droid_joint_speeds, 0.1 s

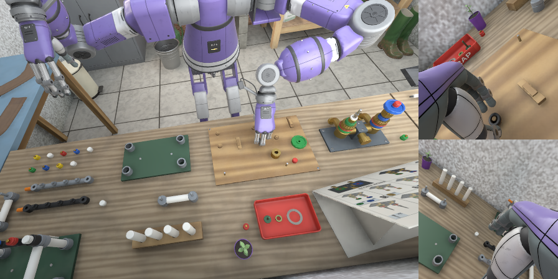R joints 4 70 77 124 91 -111 15, 295 -437 317, 0 0 -100, 100 0 0, 96, tips 15 -12 123, 21 106 124, 4 106 125, -13 107 122. L joints 110 47 -114 134 29 -71 93, 415 97 28, 0 0 -100, -98 18 0, 28, tips 15 -26 124, 24 -68 125, 6 -68 125, -10 -40 66. Torso joints 442. Base. Camera 791 -78 663, -53 -1 -85, 14 99 -9

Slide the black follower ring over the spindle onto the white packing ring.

[0.00, 0.00, 0.00, 0.00, 0.00, 0.00, 0.00, 0.00, 0.000, 0.000, 0.000, 0.000, 0.000, 0.000, 0.000, 0.000, 0.000, 0.000, 0.000, 0.000, -0.06, -0.02, -0.01, -0.05, -0.07, 0.02, 0.01, 0.71, 0.000, 0.000, 0.000, 0.000, 0.000, 0.000, 0.000, 0.000, 0.000, 0.000, 0.000, 0.000, 0.000, 0.000, 0.000, 0.00]
